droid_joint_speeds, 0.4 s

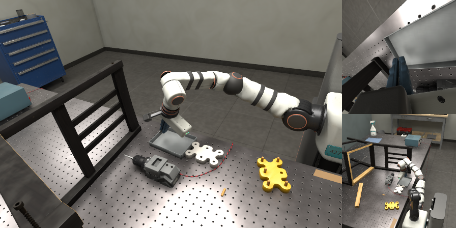R joints 2 111 53 -97 95 -25, 299 -623 65, -10 -40 -91, 22 89 -41, 3. Torso joints 491. Camera 876 -182 627, -68 -47 -56, -51 86 -10

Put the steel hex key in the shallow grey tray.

[0.01, -0.07, 0.01, -0.06, -0.03, 0.01, 1.00, 0.000]
